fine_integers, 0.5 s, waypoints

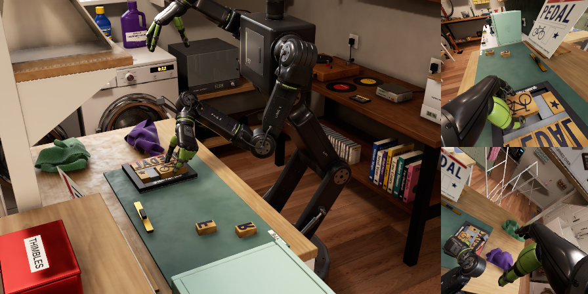R 424 51 398, 0 0 -100, 100 0 0, 96, tips 15 -12 123, 21 106 124, 4 106 125, -13 107 122, -28 104 102. L 482 211 52, 50 9 -86, 14 -99 -2, 34, tips 14 -13 124, 14 -78 125, 6 -45 63, -10 -43 56, -22 -42 51. Base. Camera 790 1551 788, -30 -84 -44, -94 34 -2
42422,5126,39804,-22208,-22207,38,9600,1494,-1204,12306,2112,10564,12424,394,10632,12533,-1255,10667,12163,-2816,10435,10223,48206,21051,5177,-29712,-1999,-8075,3394,1441,-1273,12426,1432,-7805,12525,628,-4528,6293,-973,-4264,5589,-2189,-4183,5101,0,0,0

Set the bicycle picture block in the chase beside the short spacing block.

42435,5115,39806,-22211,-22209,44,9600,1492,-1200,12307,2112,10562,12425,393,10631,12533,-1256,10666,12164,-2816,10434,10224,48038,21065,4219,-29627,-2016,-8477,1874,1591,-3119,12153,1640,-6003,12237,630,-4453,6258,-981,-4282,5559,-2124,-4101,5183,10,-7,-3
